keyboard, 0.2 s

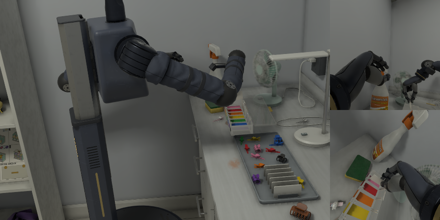R 260 663 1702, 9 100 4, -2 -4 100, 0, tips 15 41 124, 23 54 125, 6 53 125, -10 43 55, -22 42 51. L 28 521 1758, 98 13 -16, -20 86 -48, 15, tips 15 -32 124, 21 -62 125, 4 -62 125, -13 -62 121, -28 -64 109. Base. Camera 753, -3 39 92, 100 8 0

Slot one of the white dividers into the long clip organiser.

R> a1 f3
